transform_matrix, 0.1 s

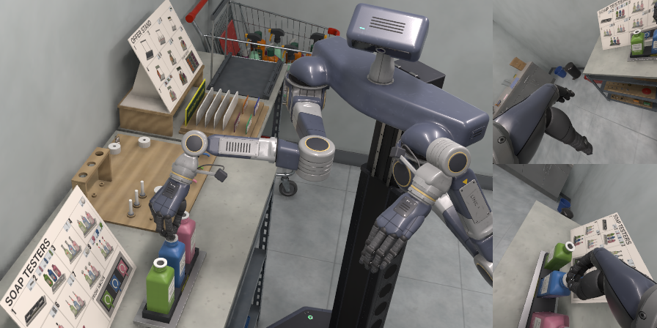R 586 -119 198, 0 0 -100, 94 34 0, 1, tips 15 38 124, 24 54 126, 6 53 125, -10 42 58, -22 41 52. L 349 351 380, 0 0 -100, -100 0 0, 96, tips 15 12 123, 21 -106 124, 4 -106 125, -13 -107 122, -28 -104 102. Base. Camera 1238 943 1286, -52 -63 -57, -80 60 6
right matrix: -0.344 0.939 0.002 0.586 0.939 0.344 -0.003 -0.119 -0.003 0.000 -1.000 0.198; gripper: 0.001; thumb: 0.015 0.038 0.124; index: 0.024 0.054 0.126; middle: 0.006 0.053 0.125; ring: -0.010 0.042 0.058; little: -0.022 0.041 0.052
left matrix: 0.000 -1.000 -0.003 0.349 -1.000 0.000 -0.003 0.351 0.003 0.003 -1.000 0.380; gripper: 0.096; thumb: 0.015 0.012 0.123; index: 0.021 -0.106 0.124; middle: 0.004 -0.106 0.125; ring: -0.013 -0.107 0.122; little: -0.028 -0.104 0.102
base: 0.000 0.000 0.000

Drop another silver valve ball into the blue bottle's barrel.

right matrix: -0.356 0.934 0.001 0.587 0.934 0.356 -0.004 -0.120 -0.004 -0.001 -1.000 0.199; gripper: 0.000; thumb: 0.016 0.039 0.123; index: 0.024 0.052 0.125; middle: 0.006 0.051 0.124; ring: -0.010 0.041 0.058; little: -0.021 0.041 0.052
